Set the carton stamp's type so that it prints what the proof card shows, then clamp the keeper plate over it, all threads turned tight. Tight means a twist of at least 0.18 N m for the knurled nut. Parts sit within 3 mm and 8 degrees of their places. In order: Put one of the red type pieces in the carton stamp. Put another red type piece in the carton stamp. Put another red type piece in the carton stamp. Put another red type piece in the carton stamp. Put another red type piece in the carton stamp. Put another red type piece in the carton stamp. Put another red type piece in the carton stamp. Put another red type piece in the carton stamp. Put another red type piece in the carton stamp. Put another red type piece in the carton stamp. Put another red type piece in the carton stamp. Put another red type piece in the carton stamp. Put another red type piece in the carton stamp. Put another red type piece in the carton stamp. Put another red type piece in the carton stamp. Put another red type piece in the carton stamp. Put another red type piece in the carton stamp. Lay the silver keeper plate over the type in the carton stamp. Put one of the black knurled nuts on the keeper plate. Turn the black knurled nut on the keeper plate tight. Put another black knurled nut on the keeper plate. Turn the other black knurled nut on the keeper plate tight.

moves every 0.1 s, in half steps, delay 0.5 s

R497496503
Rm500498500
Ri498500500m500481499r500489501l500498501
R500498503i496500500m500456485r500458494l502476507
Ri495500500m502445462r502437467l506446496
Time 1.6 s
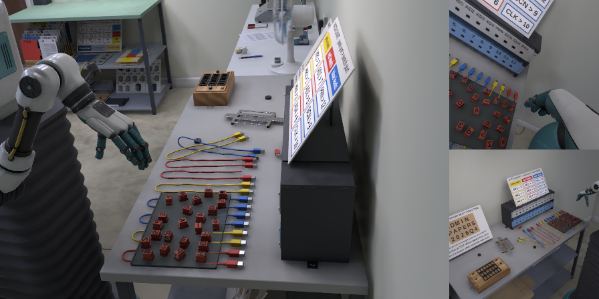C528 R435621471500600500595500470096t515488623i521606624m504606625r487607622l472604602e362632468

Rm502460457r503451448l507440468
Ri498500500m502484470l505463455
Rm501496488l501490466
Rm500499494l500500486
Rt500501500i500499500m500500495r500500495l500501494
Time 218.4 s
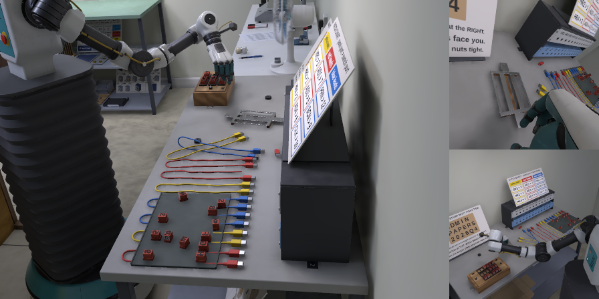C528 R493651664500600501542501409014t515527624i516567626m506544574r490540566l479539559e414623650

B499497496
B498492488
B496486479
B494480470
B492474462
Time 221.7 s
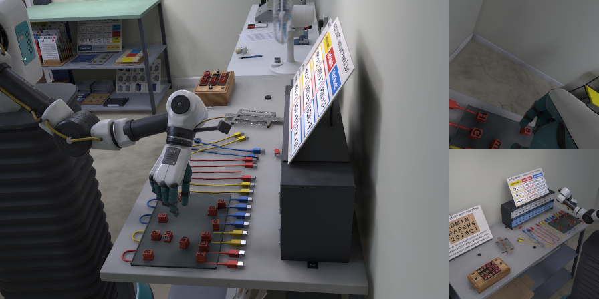C528 R464651464500600500461500408014t515527624i516567626m506544574r490540566l479539559e400623510

R496560502
R496538502
R497522503
R497510503
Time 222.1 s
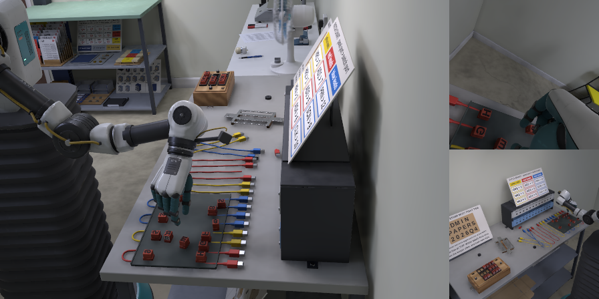C528 R464661463500600500461500408014t515527624i516567626m506544574r490540566l479539559e398625511

hold
hold
hold
R499496502t500505500i500495500
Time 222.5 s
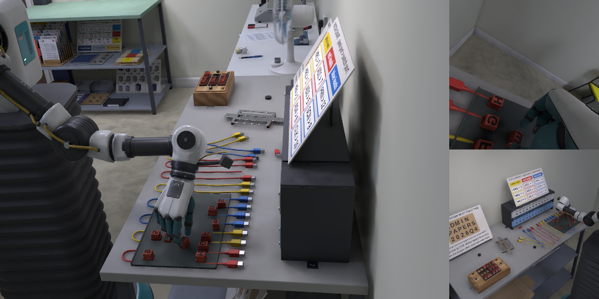C528 R464674464500600500461500408014t515527624i516567626m506544574r490540566l479539559e397626511

hold
Rt500505500i500495500
Rt500504500i500494500
Rt500503499i500496499
Rt500507498i501492497m500500497r500501498l500500498
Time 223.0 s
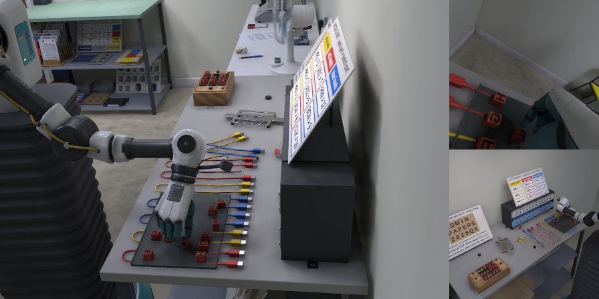C528 R464675464500600500461500408014t515527624i516567626m506544574r490540566l479539559e397626512

R499492502t500509497i501492497r500500497
R499474502t501510497i502491497m500500497l501500497
R497448503m500500497r500500497
R496412507500494500500t501509498m500500497r500500497l501501498
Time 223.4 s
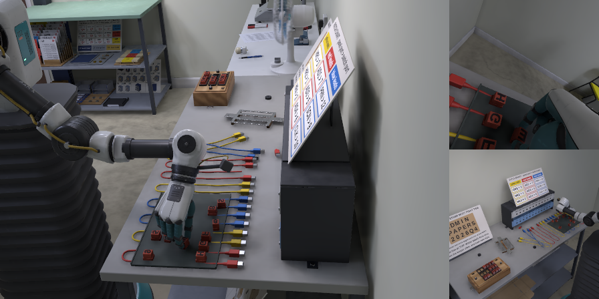C528 R464675464500600500461500408007t515531625i515562626m506544574r490540566l479539559e397626512

R497392516500486500500m500500497r500500497l500500498
R496402533500466500500
R493432555500448500500m500500497r500500497l500500498
R490466570500432500500
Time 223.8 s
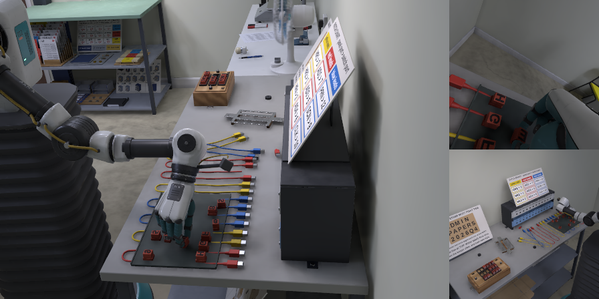C528 R464673464500600500461500408006t515531624i516561625m506544571r490540564l479539557e397626511

R491486576500422500500i500492498m500500497r500501498l500501498
R491496576499420502500
R492496572500426500500m500501498r499501499l500501498
R493496555500446500500
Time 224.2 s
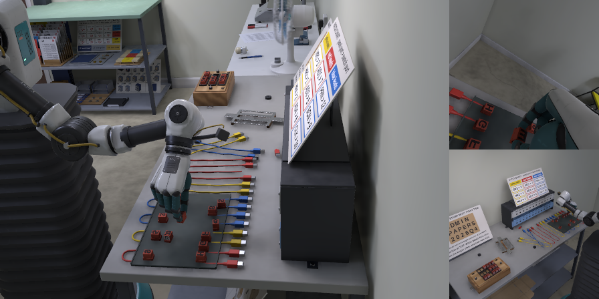C528 R464653468500600501477501403006t515531624i516561625m507544568r491540560l479540554e394629513

R497498534500466500500
R499498517500482500500m500500499r500501499l500501500
hold
hold
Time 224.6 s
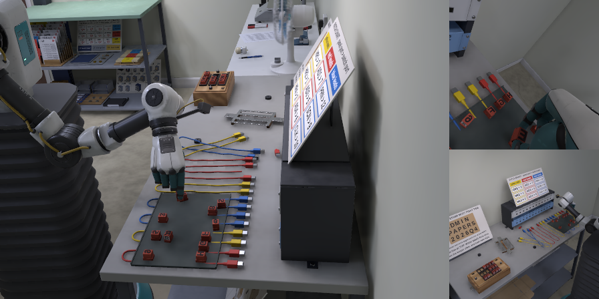C528 R463651483500600500529500404006t515532624i515562626m507544564r491540558l479541552e384638522

Rr500501499
hold
B501501502
B503506509
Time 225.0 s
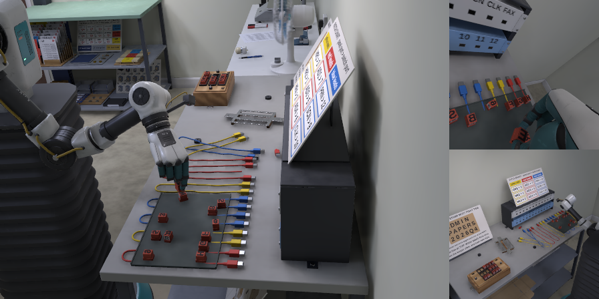C528 R462651489500600500550500413007t515532624i515562626m507545563r490541557l478542551e381640524

B506512519
B509519530
B511525539
B514531548
B516536557
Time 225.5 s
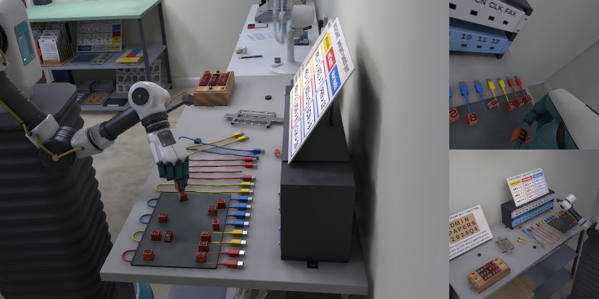C528 R463651490500600500550501413007t515532624i515562626m507545563r490542556l478542551e382640525

B517540564
B519544569
B520546573
B520548576
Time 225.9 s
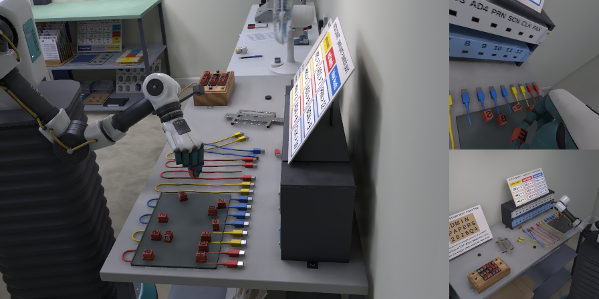C528 R474651512500600500558500419007t515532624i515562626m507545563r490542556l478542551e391640542

B521551579
B521552581
B521551580
B520548576
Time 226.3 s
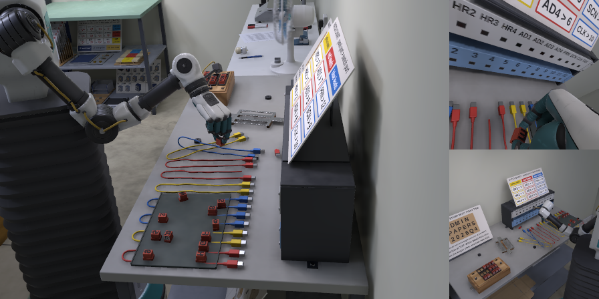C528 R489651552499600500571501430007t515532624i515562626m507545563r490542556l478542551e401640564

B520547574
B519543569
R497496497501500498500 B517540563
B515535555
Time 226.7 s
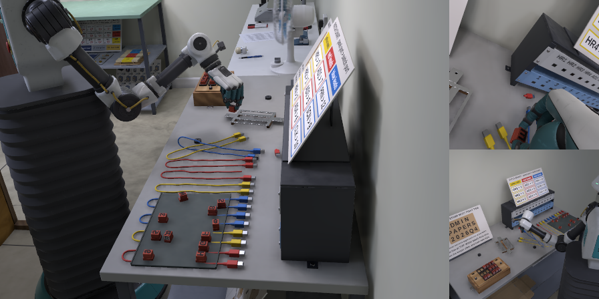C528 R497651611499600500586501449007t515532624i515562626m507545563r490542556l478542551e409640601

R496496499 B513529546
B511524539
B509518529
B506512519
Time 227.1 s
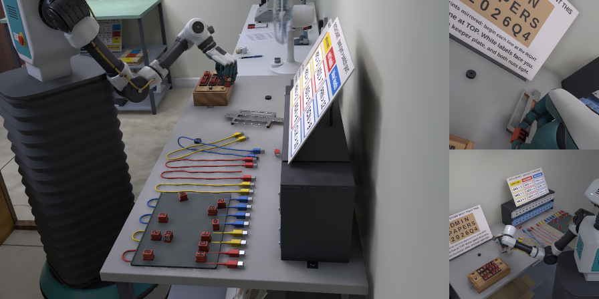C528 R492651666499600500595500469007t515532624i515562626m507545563r490542556l478542551e409640637

hold
hold
hold
hold
